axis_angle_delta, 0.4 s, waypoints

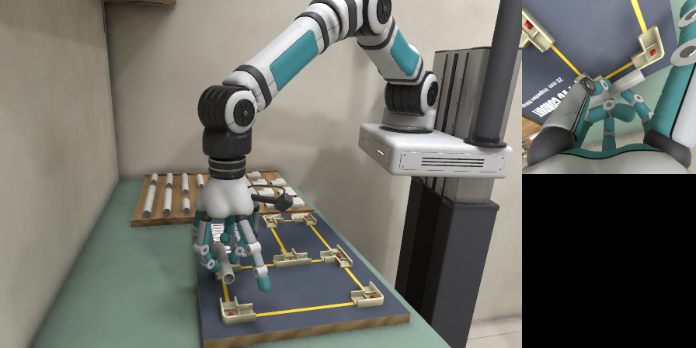R 526 487 74, 0 -1 -100, 96 27 0, 28, tips 0 -9 147, 111 -36 130, 17 23 147, -16 23 147, 20 6 93. Base. Camera 468 1035 387, 1 -96 -28, -100 -1 3

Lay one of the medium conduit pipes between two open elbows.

position: -0.6 1.7 -2.0; rotation: 0.21 0.07 -0.98 2.4; gripper: 1.3; thumb: 0.0 0.6 -0.3; index: 0.1 0.0 -0.1; middle: -0.3 -0.5 -0.2; ring: 0.3 -0.5 -0.2; little: 0.0 0.0 0.0
base: 0.0 0.0 0.0
